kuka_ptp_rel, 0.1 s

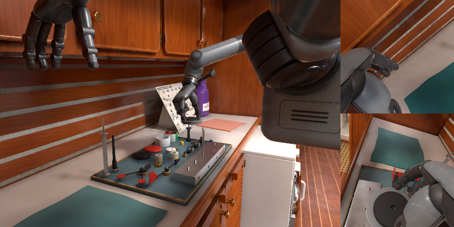R joints 95 91 -101 122 139 -50 -41, 431 -182 192, -29 8 -95, 29 96 -1, 50, tips 17 0 123, 27 88 125, 6 45 63, -14 43 56. L joints 61 138 -39 141 114 -54 35, 429 335 397, 0 0 -100, -100 0 0, 96, tips 17 13 122, 29 -106 123, 6 -107 125, -18 -107 121. Torso joints 763. Base. Camera 48 630 390, 49 -85 -20, -87 -50 -1

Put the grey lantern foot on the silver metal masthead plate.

R: PTP_REL {A1 -0.26, A2 2.22, A3 -0.11, A4 1.89, A5 -0.44, A6 -0.19, A7 -0.27}
R: GRIP(34.8)
L: PTP_REL {A1 0.04, A2 0.05, A3 0.00, A4 0.03, A5 0.04, A6 0.00, A7 -0.01}
